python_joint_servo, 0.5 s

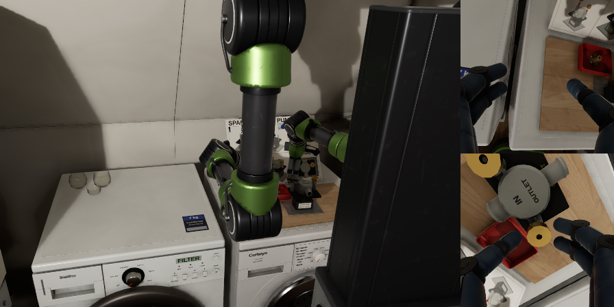R joints -19 24 66 -27 -65 -129, 633 -69 136, -6 3 -100, -90 43 7, 35, tips 0 -26 145, 12 26 147, -12 26 146. L joints 6 -9 102 57 -61 65, 563 174 184, 67 -6 -74, 13 -97 19, 67, tips 0 43 145, 12 -41 146, -12 -42 147. Torso joints 837. Base. Camera -576 375 772, 91 -15 -40, -15 -99 3
right.servo_j([-0.338, 0.422, 1.148, -0.479, -1.139, -2.252])
right.gripper.move(0.035)
right.move_thumb(0.000, -0.026, 0.145)
right.move_index(0.012, 0.026, 0.147)
right.move_middle(-0.012, 0.026, 0.146)
left.servo_j([0.109, -0.151, 1.786, 0.993, -1.063, 1.138])
left.gripper.move(0.067)
left.move_thumb(0.000, 0.043, 0.145)
left.move_index(0.012, -0.041, 0.146)
left.move_middle(-0.012, -0.042, 0.147)
torso.move(0.837)
base.move(0.000, 0.000, 0.000)

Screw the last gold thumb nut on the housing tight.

right.servo_j([-0.322, 0.387, 1.199, -0.369, -1.032, -2.501])
right.gripper.move(0.036)
right.move_index(0.012, 0.027, 0.147)
left.gripper.move(0.068)
left.move_index(0.012, -0.042, 0.147)
left.move_middle(-0.012, -0.043, 0.147)
